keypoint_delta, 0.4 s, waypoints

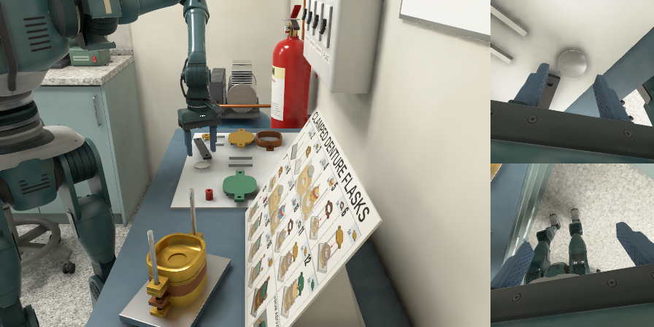R -446 122 488, 0 100 0, -76 0 -65, 110. L -126 445 1024, 0 100 -2, -90 -1 -44, 60. Base. Camera 1347, 0 43 90, 100 0 0

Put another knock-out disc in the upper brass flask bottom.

R500500500 L500540500500501500501501499 B500500500
